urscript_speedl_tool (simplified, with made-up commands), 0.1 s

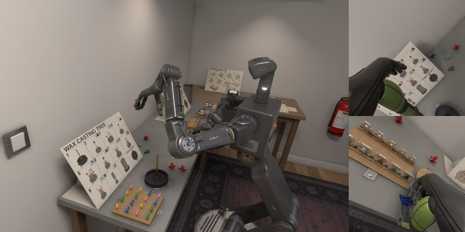R 208 735 1278, -1 100 0, -91 -1 41, 10, tips 18 29 107, 18 64 108, 6 44 68, -10 40 60, -21 40 55. L -87 376 915, -1 100 1, 84 1 -54, 96, tips 15 12 123, 21 -106 124, 4 -106 125, -13 -107 122, -28 -104 102. Base. Camera 736, 3 40 92, 100 -7 0

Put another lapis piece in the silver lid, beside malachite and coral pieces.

right: speedl(in_tool([-0.010, 0.002, -0.080, -0.01, -0.01, 0.09]), a=5)
right: rq_move(255)
right: set_thumb([0.004, 0.037, -0.017])
right: set_index([0.008, -0.038, -0.014])
right: set_middle([0.000, 0.000, 0.000])
right: set_ring([0.000, 0.000, 0.000])
right: set_little([-0.006, -0.007, -0.013])
left: speedl(in_tool([0.000, 0.000, 0.000, 0.00, 0.00, 0.00]), a=5)
left: rq_move(0)
left: set_thumb([0.000, 0.000, 0.000])
left: set_index([0.000, 0.000, 0.000])
left: set_middle([0.000, 0.000, 0.000])
left: set_ring([0.000, 0.000, 0.000])
left: set_little([0.000, 0.000, 0.000])
set_base([0.000, 0.000, 0.00])
